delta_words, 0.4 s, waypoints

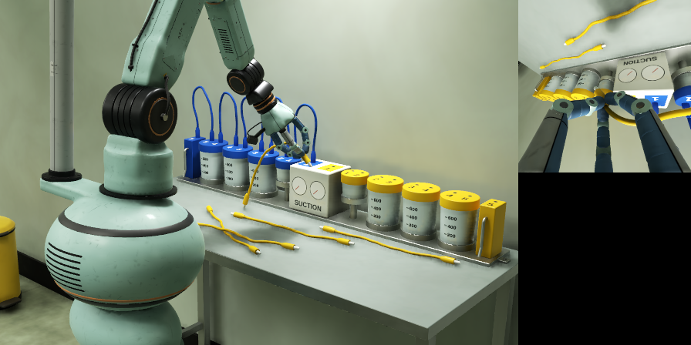R 113 463 1861, 58 81 9, -1 -10 99, 4, tips 0 -9 142, 11 2 146, -10 3 146. Base. Camera 676, 0 27 96, 100 0 0

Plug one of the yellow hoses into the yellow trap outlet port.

R right 35 up 18 near 7 tipaway 7 ccw 7 tipleft 9 open 15t500515490i469486475m530486476 B500500500
